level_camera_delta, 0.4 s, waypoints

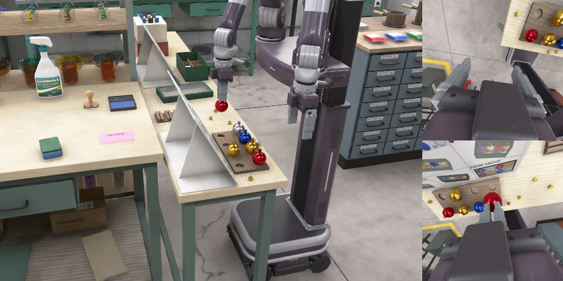R 56 661 1511, 0 100 0, -27 0 96, 11. L 286 616 1188, 0 100 0, -27 0 96, 94. Base. Camera 841, 1 49 87, 100 -2 0

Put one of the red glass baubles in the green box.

R465500645500500500499 L500500501500500500500 B500500500
